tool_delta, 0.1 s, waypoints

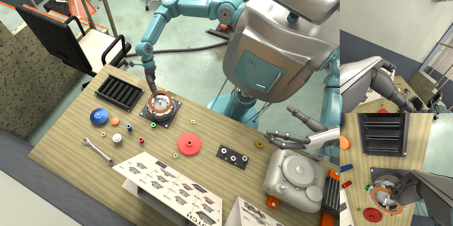R -81 879 557, 36 28 -89, -7 96 28, 0, tips 16 42 124, 23 54 125, 6 53 125. L 313 513 227, -70 26 67, 70 7 71, 96, tips 15 12 123, 21 -106 124, 4 -106 125. Base. Camera 977, -1 90 44, 100 1 0

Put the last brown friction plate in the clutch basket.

R500508503501501500500t505537478i496481490m498482489 L500500500 B500500500
